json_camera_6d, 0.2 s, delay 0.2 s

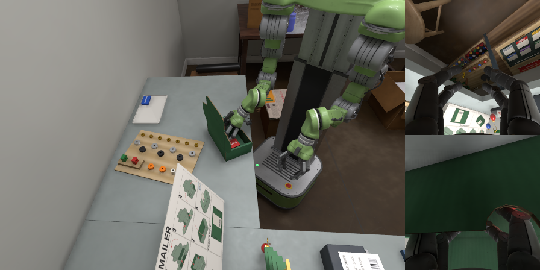R 99 -8 1116, -57 63 52, 17 71 -68, 47, tips 18 -30 147, 18 33 146, -18 8 141, -18 -9 141. L 364 153 925, -22 84 50, 68 50 -54, 40, tips 19 28 146, 18 -28 146, -18 -28 147, -18 28 147. Base. Camera 852, -8 -68 -73
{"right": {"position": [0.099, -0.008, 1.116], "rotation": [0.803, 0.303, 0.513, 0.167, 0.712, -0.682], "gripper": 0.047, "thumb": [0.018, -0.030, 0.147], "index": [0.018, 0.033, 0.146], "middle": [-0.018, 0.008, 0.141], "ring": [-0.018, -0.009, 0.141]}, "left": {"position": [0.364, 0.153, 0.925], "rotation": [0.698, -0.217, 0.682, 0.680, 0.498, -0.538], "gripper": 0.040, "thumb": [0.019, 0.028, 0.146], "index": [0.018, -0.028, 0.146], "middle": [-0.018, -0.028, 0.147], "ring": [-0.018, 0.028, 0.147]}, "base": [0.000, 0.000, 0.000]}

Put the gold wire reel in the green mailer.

{"right": {"position": [0.099, -0.005, 1.119], "rotation": [0.805, 0.296, 0.515, 0.170, 0.716, -0.677], "gripper": 0.033, "thumb": [0.018, -0.025, 0.146], "index": [0.018, 0.026, 0.145], "middle": [-0.018, 0.008, 0.141], "ring": [-0.018, -0.009, 0.141]}, "left": {"position": [0.364, 0.153, 0.925], "rotation": [0.699, -0.218, 0.682, 0.680, 0.498, -0.538], "gripper": 0.040, "thumb": [0.019, 0.028, 0.146], "index": [0.018, -0.028, 0.146], "middle": [-0.018, -0.028, 0.147], "ring": [-0.018, 0.028, 0.147]}, "base": [0.000, 0.000, 0.000]}
